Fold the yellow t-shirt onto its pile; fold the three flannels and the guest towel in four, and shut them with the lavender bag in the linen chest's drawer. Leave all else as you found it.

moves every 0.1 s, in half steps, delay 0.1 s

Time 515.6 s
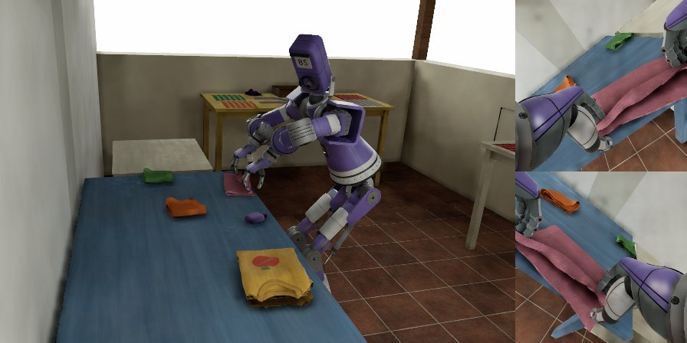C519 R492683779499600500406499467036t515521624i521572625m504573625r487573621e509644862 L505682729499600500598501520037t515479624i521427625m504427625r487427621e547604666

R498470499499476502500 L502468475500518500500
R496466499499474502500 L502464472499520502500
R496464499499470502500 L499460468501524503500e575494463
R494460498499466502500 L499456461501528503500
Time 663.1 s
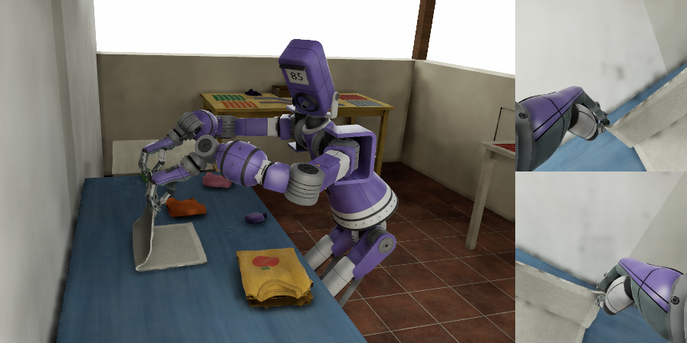C519 R414638629483596476406477475000t515544622i523557625m505554624r487552622e472615716 L434638564478597494594522525000t514452621i525446626m505447624r487451622e535609541

R528528512501502506500 L531530511498500506500
R529530510501500506500 L533532512497500505500
R527530511501500506500 L531530511497500505500
R527534511503500507500 L531532511498500506500
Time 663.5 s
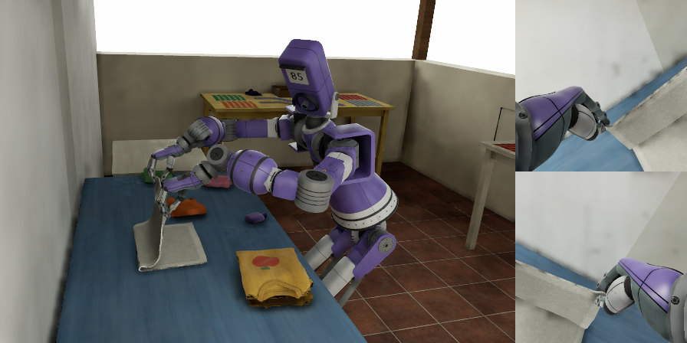C519 R421645631478595477407473476000t515544622i523557625m505554624r487552622e474620721 L441645566474596493593527525000t514452621i525446626m505447624r487451622e543613538

R525532509503502507500e506512516 L529532510498500506500
R527534511503502507500 L531534511498500506500
R525532509500500507500 L529534510498500506500e528506490
R527534511502500508500 L529536510498500506500e523510494
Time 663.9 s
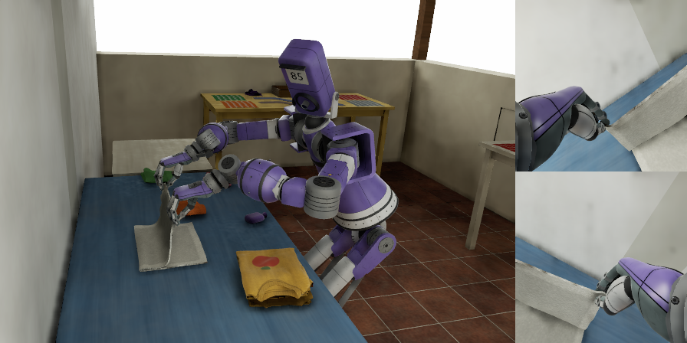C519 R427652633473594479408468476000t515544622i523557625m505554624r487552622e476624725 L448652569469595492591532525000t514452621i525446626m505447624r487451622e549616536

R525534509502502508500 L527532511498500506500e523514494
R525536509502502508500 L528536509498500506500e522516496
R523534508502500508500 L528536509498500506500
R525536509503502507500 L527536511498500506500
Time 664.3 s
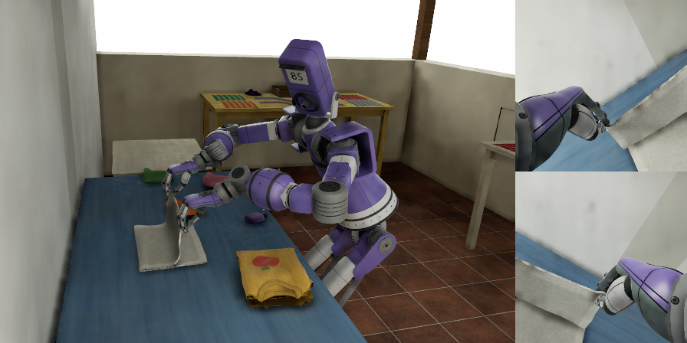C519 R431658635468592480410463477000t515544622i523557625m505554624r487552622e477627726 L453658570465593491590536524000t514452621i525446626m505447624r487451622e552619535

R525534509503502507500 L525536509497500508500
R526536508502502508500 L525538509497500508500
R523536508503502509500 L525538509498500506500
R523536508503502509500e509520501 L526538508498500506500
